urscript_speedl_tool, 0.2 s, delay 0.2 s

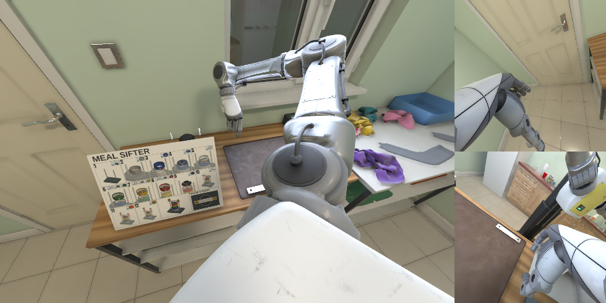R 33 412 543, 0 100 1, 26 1 -97, 34, tips 14 17 125, 16 87 129, 7 47 80, -11 44 71. L -621 253 -160, 0 100 0, 78 0 -62, 104, tips 9 10 133, 25 -112 135, 6 -113 135, -11 -113 131. Base. Head -51 45. Camera 625, 0 71 70, 100 0 0

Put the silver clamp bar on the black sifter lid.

speedl(in_tool([0.097, 0.167, 0.148, 0.00, 0.00, 0.00]), a=5) # right
rq_move(186) # right
set_thumb([-0.002, -0.011, -0.001]) # right
set_index([0.003, -0.014, 0.000]) # right
set_middle([0.000, 0.000, 0.000]) # right
set_ring([0.000, 0.000, 0.000]) # right
speedl(in_tool([0.000, 0.000, 0.000, 0.00, 0.00, 0.00]), a=5) # left
rq_move(0) # left
set_thumb([0.000, 0.000, 0.000]) # left
set_index([0.000, 0.000, 0.000]) # left
set_middle([0.000, 0.000, 0.000]) # left
set_ring([0.000, 0.000, 0.000]) # left
set_base([0.000, 0.000, 0.00])
set_head([0.00, 0.00])
